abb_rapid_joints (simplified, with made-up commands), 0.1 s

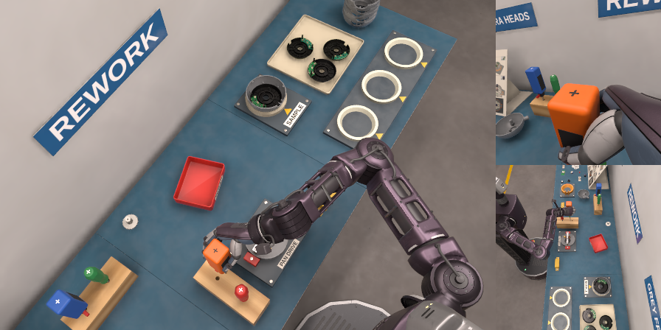R joints 84 31 -70 119 58 -62 104, 471 94 248, -6 74 -67, 100 8 0, 36, tips 13 14 105, 17 63 105, 3 63 106, -11 63 102, -23 61 92. Torso joints 585. Base. Camera 254 181 1177, 31 -30 -91, -76 -65 -4
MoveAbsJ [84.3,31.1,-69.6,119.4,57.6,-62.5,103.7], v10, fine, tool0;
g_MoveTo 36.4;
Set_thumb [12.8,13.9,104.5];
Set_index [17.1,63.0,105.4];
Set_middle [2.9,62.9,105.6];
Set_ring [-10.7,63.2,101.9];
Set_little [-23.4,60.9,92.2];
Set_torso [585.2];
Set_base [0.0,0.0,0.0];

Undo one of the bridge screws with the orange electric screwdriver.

MoveAbsJ [82.8,41.0,-67.1,123.5,65.7,-58.3,95.4], v400, fine, tool0;
g_MoveTo 21.8;
Set_thumb [14.6,40.2,97.5];
Set_index [16.8,48.8,102.4];
Set_middle [3.4,53.3,103.2];
Set_ring [-10.5,61.5,101.5];
Set_little [-23.0,60.1,92.1];
Set_torso [590.2];
